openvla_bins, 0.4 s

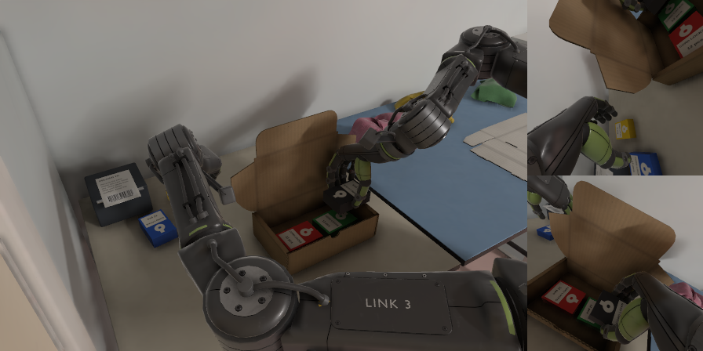R 164 33 832, -18 86 48, -53 -49 69, 50, tips 15 10 124, 21 75 125, 4 75 125, -12 75 122, -28 74 109. L -141 30 824, -37 58 73, -52 52 -68, 69, tips 15 -4 125, 21 -88 126, 4 -89 125, -12 -89 122, -27 -88 110. Base. Camera 616, -3 -81 -59

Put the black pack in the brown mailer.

117 135 127 128 134 132 93 128 128 128 128 128 128 128 128 128 128 128 128 128 128 128 128 128 128 128 128 128 185 128 128 128 128 128 128 128 128 128 128 128 128 128 128 128 128 128 128
